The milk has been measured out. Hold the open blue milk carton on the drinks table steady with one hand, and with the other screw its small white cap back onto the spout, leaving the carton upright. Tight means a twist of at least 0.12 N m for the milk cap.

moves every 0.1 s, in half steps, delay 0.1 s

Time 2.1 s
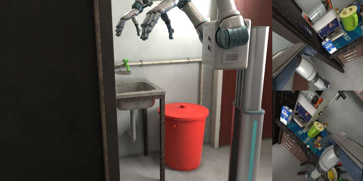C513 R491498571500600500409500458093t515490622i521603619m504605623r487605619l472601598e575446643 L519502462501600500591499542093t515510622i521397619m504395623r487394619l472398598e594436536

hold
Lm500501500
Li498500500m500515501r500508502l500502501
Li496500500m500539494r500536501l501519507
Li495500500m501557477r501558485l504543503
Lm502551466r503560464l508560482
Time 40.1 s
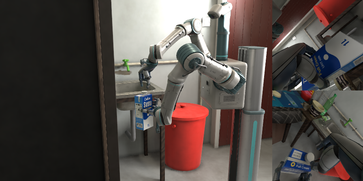C513 R511570580502600499445502583023t515518622i515577623m506536586r492532578l482532570e585490612 L513602569425500566434500425085t515506622i521405621m505408624r488407621l472398597e554523485

R511478556498448499500e494516652 L488486465499492502500r499504500
R511486556500448500500e489538654 L483484448501490503500
R512486554502448501500e491558650 L477480436501488503500
R511484556500446500500e494578648 L470476419501484503500
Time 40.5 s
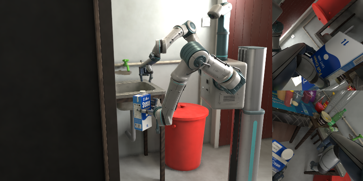C513 R514565593503600499415503552023t515518622i515577623m506536587r492532578l482532570e584496650 L509599558420499561439500420085t516506622i521404621m505408624r488407621l472398597e559520480

R512484559500446500500e507588634 L465472410501480503500m499516499r500505501
R512486559500448500500e523584610 L464470403501478503500
R511486556500450500500e531582592 L459466394501478503500
R511486552500452500500e533580575 L457464389501476503500
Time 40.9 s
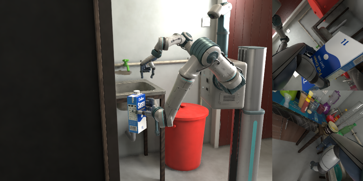C513 R516561605503600500401503515023t515518622i515577623m506536587r492532578l482532570e588515676 L501593537412498548452499412085t516506622i521404621m505408624r488407621l472398597e568516473

R511488547501456498500 L458464392498476504500
R508490539501462498500 L458460392498474504500
R506492529500472500500 L460456393501472503500
R504496515500486500500 L462454398501470503500r500504500
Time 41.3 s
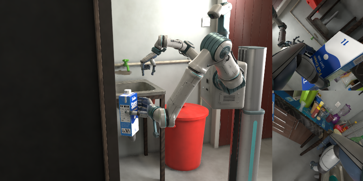C513 R517559614503600501401503487023t515518622i515577623m506536587r492532578l482532570e594527685 L492586513405497531469498405085t516506622i521404621m504408624r488407621l472398597e576512471

L460450397501468503500
L460446402502468501500
L460444402500468500500
L460446402499468502500
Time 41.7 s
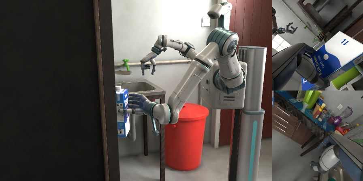C513 R517559614503600501401503485023t515518622i515577623m506536587r492532578l482532570e594528686 L483575490400497508492499400085t516506622i521404621m504408624r488407620l472398597e581507473

L460448402499468502500t496454496r500505501
L456450397501466503500
L452456400501464503500
L446472408499464502500
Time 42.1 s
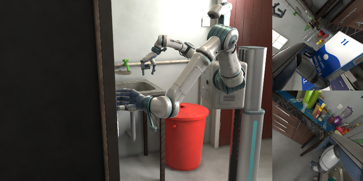C513 R517559614503600501401503485023t515518622i515577623m506536587r492532578l482532570e594528686 L474566470401497487513499401085t516506622i521404621m504408624r488407621l472398597e582505475

L438488415499464502500
L430500433500470500500
L429506453500478500500
L439514471499484502500
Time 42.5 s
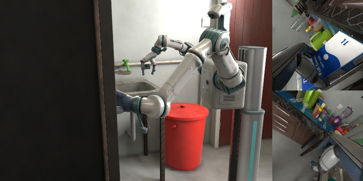C513 R517559614503600502401503485023t515518622i515577623m506536587r492532578l482532570e594528685 L461565452407497465535499406085t516506622i521404621m504408624r488407621l472398597e575508476

L454520485499490502500
L474524494
L493522501
L501512503
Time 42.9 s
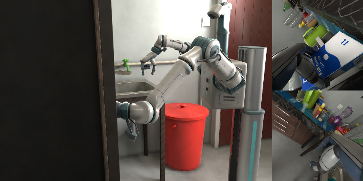C513 R517559614503600502401503485023t515518622i515577623m506536587r492532578l482532570e594528685 L452570448409497459541499409085t516506622i521404621m504408624r488407621l472398597e566515477

hold
hold
hold
Lt496454496i501516503r501504500
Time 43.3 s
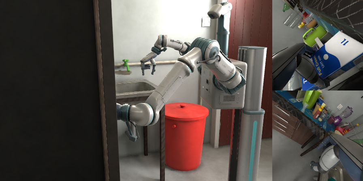C513 R517559614503600501401503485023t515518622i515577623m506536587r492532578l482532570e594528685 L452571448409496459541499409085t516506622i521404621m504408624r488407621l472398597e566516476

R504498502 L501496503
hold
hold
hold
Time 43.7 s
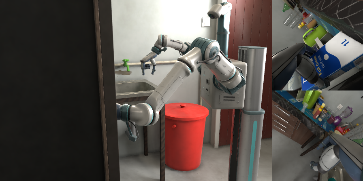C513 R518559614503600501401503485023t515518622i515577623m506536587r492532578l482532570e595528686 L452571449409497459541499409085t515506622i522403621m505408624r488407620l472398597e566516476

R502500501 L499498502498500499500r500505501
L496500500
L496502500
L497502501
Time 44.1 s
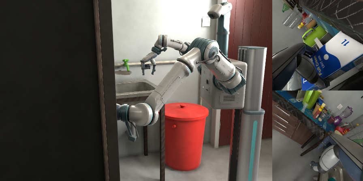C513 R518559614503600501401503485023t515518622i515577623m506536587r492532578l482532570e595528686 L452572449409497459541499409085t515506622i522403621m505408624r488407621l472398597e565516477

hold
hold
hold
L502500501500500500500t498477501i500508502m500508500r500502500
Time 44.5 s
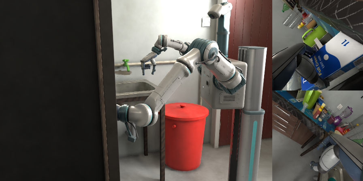C513 R518559614503600501401503485023t515518622i515577623m506536587r492532578l482532570e595528686 L451572449409497459541499409085t515506622i522403621m505408624r488407621l472398597e565517476

Lt501500500i501500500m501500500r501500500
Lt500502500i500498499m500498500r500498500l500498499
Lt499503499i500496499m500495500r500495500l500495497
Lt498507497i500490496m499483497r500489498l500490493
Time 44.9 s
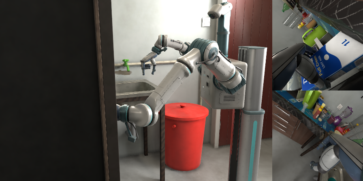C513 R518559614503600501401503485023t515518622i515577623m506536587r492532578l482532570e595528686 L452572449409497459541499409091t516510622i523401621m505407624r489406621l472397597e565517476

Lt498511493i499486493m499482495r499485496l499491494
Lt500510494i499491495r499487496l499497498
Lt500502498r499492497l500503502
Lt501497501l500504503
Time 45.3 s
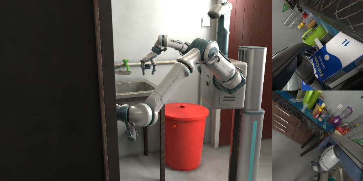C513 R518559615503600501401503485023t515518622i515577623m506536587r492532578l482532570e595528686 L452572449409497459541499409093t515521616i522389615m504389619r488390617l471389591e565517476

Lt501496502r500498499
L509500504
L523498511e520484494
L542496518e532474493
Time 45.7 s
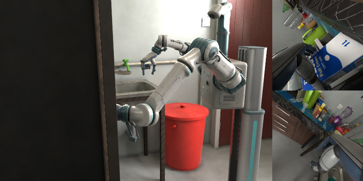C513 R518559615503600501401503485023t515518622i515577623m506536587r492532578l482532570e595528686 L454572450409497459541499409093t515517618i522389615m504388619r487388616l472392593e567515476

L558498523e540466495
L566498529e545464499
L570498531e548464501
L574496531
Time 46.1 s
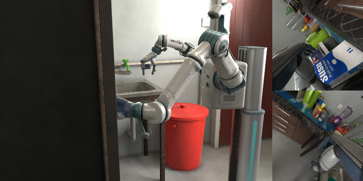C513 R518559615503600501401503485023t515518622i515577623m506536587r492532578l482532570e595528686 L466572455409497459541499409093t515517618i522389615m504388619r487388616l472392594e573510475

L572494530e534460523
L565494526e514460540
L554494521e505466545
L536496513e502478534
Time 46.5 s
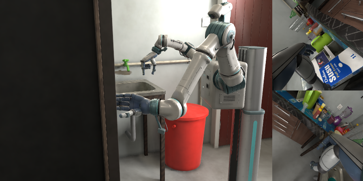C513 R518559615503600501401503485023t515518622i515577623m506536587r492532578l482532570e595528686 L481570461409497459541499409093t515517618i522389615m504388619r487388616l472392594e581501480

L515498505
hold
hold
hold
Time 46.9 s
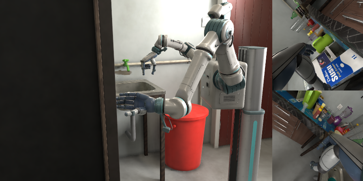C513 R518559615503600501401503485023t515518622i515577623m506536587r492532578l482532570e595528686 L484570462409497459541499409093t515517618i522389615m504388619r487388616l472392594e581499484

hold
hold
L500502500
hold
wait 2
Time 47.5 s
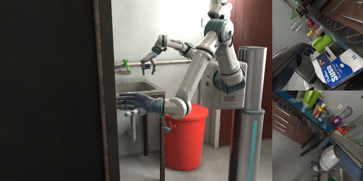C513 R518559615503600501401503485023t515518622i515577623m506536587r492532578l482532570e595528686 L484570462409497459541499409093t515517618i522389615m504388619r487388616l472392594e581499484

hold
hold
hold
hold
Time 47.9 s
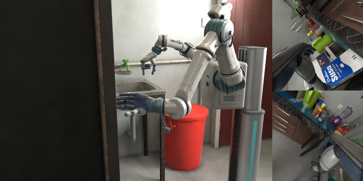C513 R518559615503600501401503485023t515518622i515577623m506536587r492532578l482532570e595528686 L484570462409497459541499409093t515517618i522389615m504388619r487388616l472392594e581499484

hold
hold
hold
hold
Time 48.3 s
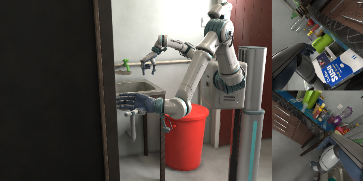C513 R518559615503600501401503485023t515518622i515577623m506536587r492532578l482532570e595528686 L484570462409497459541499409093t515517618i522389615m504388619r487388616l472392594e581499484

done
